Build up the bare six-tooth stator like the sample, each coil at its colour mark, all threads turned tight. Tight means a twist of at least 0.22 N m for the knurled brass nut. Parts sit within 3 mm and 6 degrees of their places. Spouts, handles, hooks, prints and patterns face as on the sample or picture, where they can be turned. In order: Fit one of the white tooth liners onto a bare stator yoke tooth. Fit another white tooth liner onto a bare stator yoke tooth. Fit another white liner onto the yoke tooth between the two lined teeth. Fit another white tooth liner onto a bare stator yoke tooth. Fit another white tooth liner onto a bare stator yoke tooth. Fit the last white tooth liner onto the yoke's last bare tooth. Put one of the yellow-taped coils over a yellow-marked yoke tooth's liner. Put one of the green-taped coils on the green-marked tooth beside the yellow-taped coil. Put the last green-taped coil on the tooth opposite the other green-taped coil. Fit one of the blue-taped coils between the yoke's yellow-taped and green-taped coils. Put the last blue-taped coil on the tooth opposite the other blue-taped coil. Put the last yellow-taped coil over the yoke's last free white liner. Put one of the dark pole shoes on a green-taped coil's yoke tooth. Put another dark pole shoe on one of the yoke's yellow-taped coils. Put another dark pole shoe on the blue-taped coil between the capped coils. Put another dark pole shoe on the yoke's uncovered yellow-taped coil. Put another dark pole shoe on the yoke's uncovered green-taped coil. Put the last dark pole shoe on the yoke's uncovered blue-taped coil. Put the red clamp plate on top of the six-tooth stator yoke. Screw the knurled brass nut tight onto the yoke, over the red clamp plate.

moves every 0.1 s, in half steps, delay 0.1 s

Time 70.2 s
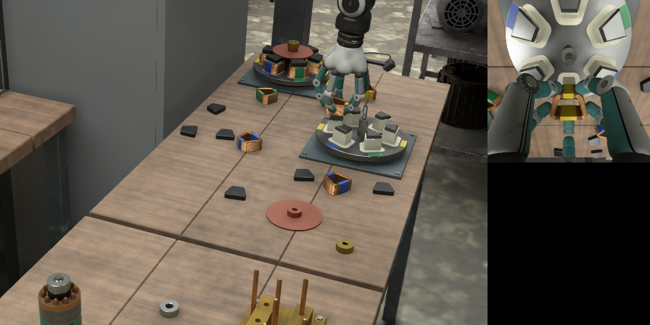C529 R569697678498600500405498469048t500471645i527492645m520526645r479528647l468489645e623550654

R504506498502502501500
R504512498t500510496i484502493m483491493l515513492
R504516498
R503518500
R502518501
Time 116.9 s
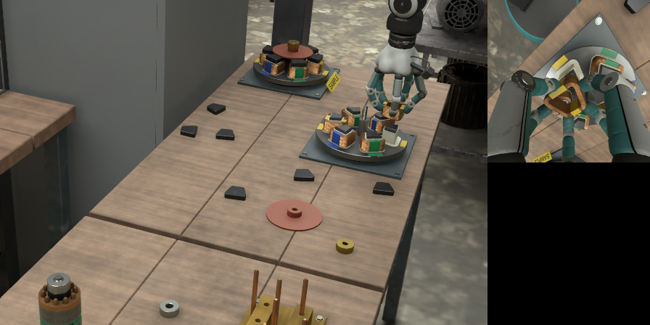C529 R599694670502600501407502537047t500466645i533490645m518524644r482524644l468491645e638540649

R503504497
hold
hold
hold
Ri482500493m492492496r507493496
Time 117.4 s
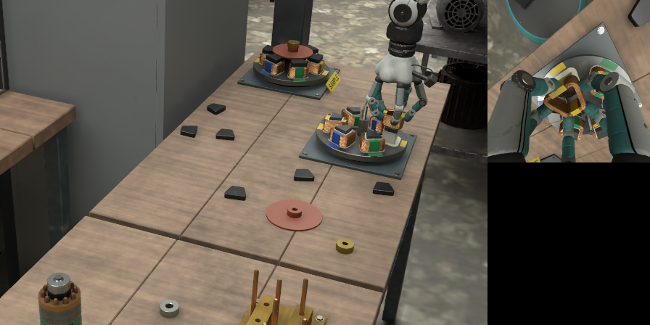C529 R599696668502600500405502531047t500466645i533490645m518524644r482524644l468490645e635541649

R503498503
R502498504
hold
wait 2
R502500501498502499500
R502504501t500513494i482499493m493493496r507494497l518498492
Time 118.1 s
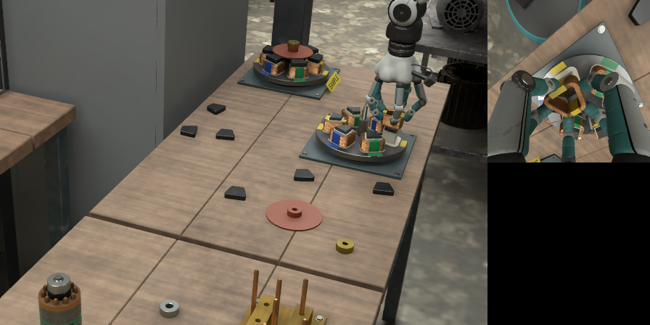C529 R599697668502600499405502531047t500466645i533490645m518524644r482524644l468490645e635541650

R502512501
R502516501
R504518501
R504520501
R503522500
